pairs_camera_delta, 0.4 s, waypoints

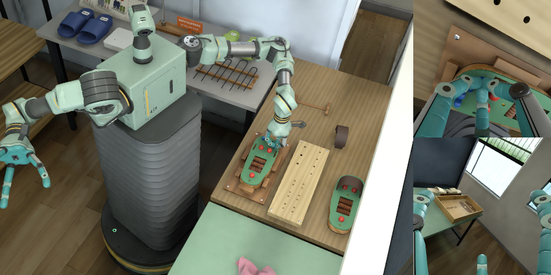R -479 121 1112, 17 78 -59, -98 11 -14, 142, tips 0 -82 147, 71 41 147, -71 41 147. L 281 27 1841, -3 66 75, 51 65 -56, 1, tips 0 8 146, 8 -4 146, -7 -4 146. Base. Camera 2268, 4 -66 -75

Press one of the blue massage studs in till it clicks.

R: position x=+2 y=+0 z=-1 rotation rx=-0.1 ry=+0.0 rz=+0.1 | L: position x=-1 y=-4 z=-3 rotation rx=+0.2 ry=-0.1 rz=+0.3 grip=-1 thumb thumb_x=+0 thumb_y=-5 thumb_z=-3 index index_x=-9 index_y=+5 index_z=-4 middle middle_x=+8 middle_y=+5 middle_z=-4 | base forward=+0 left=+0 turn_left=+0.0
